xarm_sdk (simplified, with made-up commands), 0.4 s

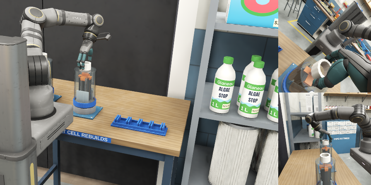R 415 -47 235, 0 0 -100, -99 12 0, 52, tips 12 7 104, 18 71 105, 4 71 105. Base. Camera -861 -577 657, 91 19 -37, 24 -97 8
arm.set_servo_cartesian([414.7, -47.0, 235.3, -179.9, -0.1, -96.9])
arm.set_gripper_position(545)
arm.move_thumb(12.5, 7.1, 104.4)
arm.move_index(18.3, 71.4, 105.2)
arm.move_middle(3.6, 71.4, 105.3)
base.move(0.0, 0.0, 0.0)

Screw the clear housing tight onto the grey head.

arm.set_servo_cartesian([415.1, -46.3, 234.8, -179.8, -0.2, -57.8])
arm.set_gripper_position(649)
arm.move_thumb(12.5, 2.4, 104.5)
arm.move_index(18.1, 77.1, 105.4)
arm.move_middle(3.6, 76.1, 105.4)
base.move(-0.1, 0.0, 0.0)
